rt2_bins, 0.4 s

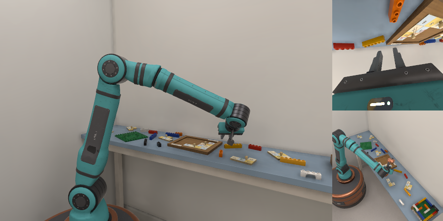R 442 -569 83, 73 29 -62, -37 93 0, 30. Camera -596 -708 373, 90 41 -15, 42 -91 0

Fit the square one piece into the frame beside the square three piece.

0 129 51 128 128 128 114 185
